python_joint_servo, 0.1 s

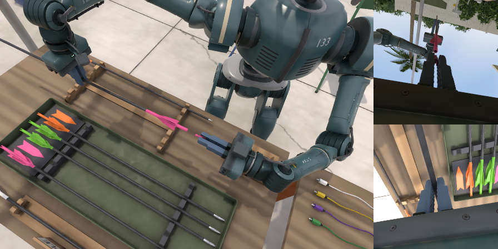R joints 52 105 -44 90 -80 99 96, 292 -605 1018, 0 1 -100, 96 -30 0, 7. L joints 53 1 -54 77 -61 54 -67, 414 -213 1026, -31 -95 1, 95 -31 0, 7. Torso joints 348. Base. Camera 664 -260 1517, -50 -1 -87, -17 98 9
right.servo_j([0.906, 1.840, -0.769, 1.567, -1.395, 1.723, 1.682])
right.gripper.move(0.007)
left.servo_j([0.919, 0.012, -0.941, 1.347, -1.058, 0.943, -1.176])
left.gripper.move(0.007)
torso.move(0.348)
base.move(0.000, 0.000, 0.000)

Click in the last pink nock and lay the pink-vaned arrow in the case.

right.gripper.move(0.000)
left.servo_j([0.922, -0.003, -0.952, 1.340, -1.068, 0.928, -1.168])
left.gripper.move(0.000)
